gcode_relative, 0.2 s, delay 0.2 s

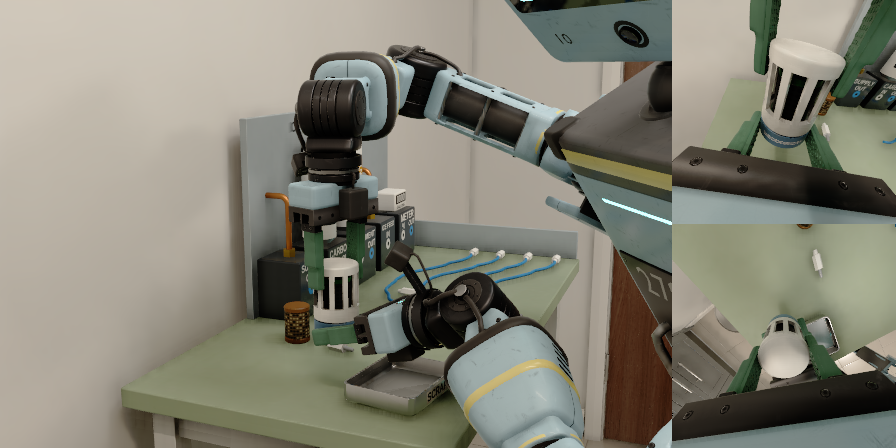R 483 -181 151, -1 0 -100, -82 -57 1, 56. L 481 -180 78, 67 -69 -28, -72 -70 0, 57. Base. Camera 624 784 412, -14 -97 -20, -99 15 -1

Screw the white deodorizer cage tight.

T1 G91 G1 X0.0 Y0.4 Z-0.3 A-0.1 B-0.4 C-12.4 S66.5
T2 G91 G1 X0.0 Y0.0 Z0.0 A0.0 B0.0 C0.0 S46.5
